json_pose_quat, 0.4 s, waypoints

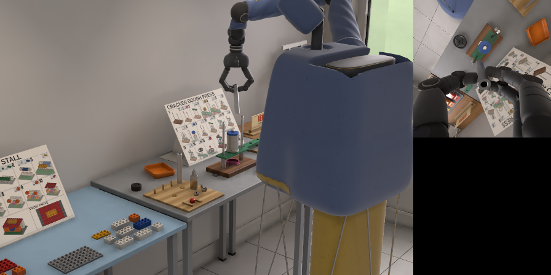R 676 -232 1088, -1 1 -100, 73 68 0, 10, tips 0 -18 158, 15 14 161, -15 14 160. Base. Camera -1339 1729 1815, 71 -63 -32, -66 -75 0
{"arm": {"position": [0.676, -0.232, 1.088], "rotation": [0.005, -0.397, -0.918, -0.003], "gripper": 0.010, "thumb": [0.000, -0.018, 0.158], "index": [0.015, 0.014, 0.161], "middle": [-0.015, 0.014, 0.160]}, "base": [0.000, 0.000, 0.000]}

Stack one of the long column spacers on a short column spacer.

{"arm": {"position": [0.670, -0.269, 1.094], "rotation": [0.006, -0.400, -0.916, 0.001], "gripper": 0.000, "thumb": [0.000, -0.012, 0.155], "index": [0.015, 0.007, 0.157], "middle": [-0.015, 0.007, 0.157]}, "base": [0.000, 0.000, 0.001]}
